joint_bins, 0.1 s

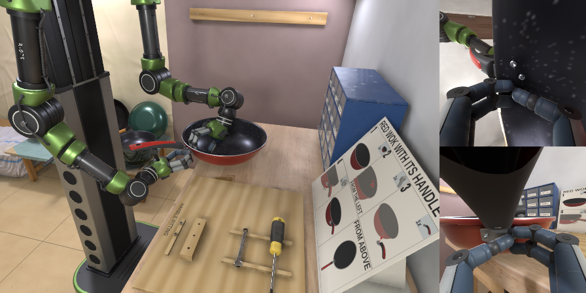R joints -15 -20 70 111 -81 -58, 328 16 940, 69 66 29, 67 -74 8, 0, tips 0 -7 130, 12 8 131, -12 2 128. L joints -8 -6 99 -153 99 64, 334 18 949, -49 -78 -39, 32 25 -91, 0, tips 0 8 129, 12 -8 131, -12 -4 128. Torso joints 753. Base. Camera 699 -742 1439, -29 82 -49, 94 34 2

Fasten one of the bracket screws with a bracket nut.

128 128 128 128 128 128 0 128 128 128 128 128 129 128 128 128 132 126 127 142 117 102 0 128 127 128 128 129 128 128 129 127 128 128 128 128
